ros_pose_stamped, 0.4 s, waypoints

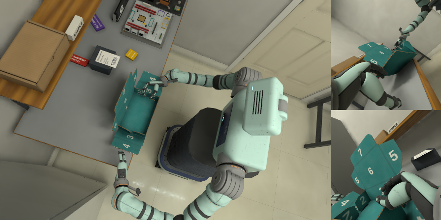R 472 -89 889, 3 99 -11, 99 -2 15, 14, tips 17 26 104, 17 53 105, 5 51 105. L 486 273 887, 30 -41 -86, -28 83 -49, 64, tips 13 -1 104, 18 -77 105, 4 -78 105. Base. Camera 451 331 1961, -8 -33 -94, -94 -29 19
right_pose: {position: {x: 0.4723, y: -0.0889, z: 0.8893}, orientation: {x: -0.495, y: -0.557, z: -0.513, w: 0.427}}
right_gripper: {position: 0.0137}
right_thumb: {thumb_x: 0.0169, thumb_y: 0.0258, thumb_z: 0.1041}
right_index: {index_x: 0.0173, index_y: 0.0530, index_z: 0.1051}
right_middle: {middle_x: 0.0046, middle_y: 0.0512, middle_z: 0.1047}
left_pose: {position: {x: 0.4862, y: 0.2732, z: 0.8874}, orientation: {x: -0.177, y: 0.948, z: -0.237, w: 0.115}}
left_gripper: {position: 0.0636}
left_thumb: {thumb_x: 0.0128, thumb_y: -0.0012, thumb_z: 0.1043}
left_index: {index_x: 0.0175, index_y: -0.0772, index_z: 0.1054}
left_middle: {middle_x: 0.0036, middle_y: -0.0776, middle_z: 0.1054}
base: {forward: 0.0000, left: 0.0000, turn_left: 0.000}

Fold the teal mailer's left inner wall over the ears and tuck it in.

right_pose: {position: {x: 0.4736, y: -0.0892, z: 0.8846}, orientation: {x: -0.494, y: -0.554, z: -0.513, w: 0.430}}
right_gripper: {position: 0.0174}
right_thumb: {thumb_x: 0.0130, thumb_y: 0.0234, thumb_z: 0.1039}
right_index: {index_x: 0.0173, index_y: 0.0533, index_z: 0.1051}
right_middle: {middle_x: 0.0034, middle_y: 0.0533, middle_z: 0.1047}
left_pose: {position: {x: 0.4876, y: 0.2718, z: 0.8824}, orientation: {x: -0.178, y: 0.949, z: -0.234, w: 0.114}}
left_thumb: {thumb_x: 0.0130, thumb_y: -0.0009, thumb_z: 0.1043}
left_index: {index_x: 0.0180, index_y: -0.0778, index_z: 0.1061}
left_middle: {middle_x: 0.0036, middle_y: -0.0778, middle_z: 0.1054}
base: {forward: 0.0002, left: -0.0001, turn_left: 0.000}
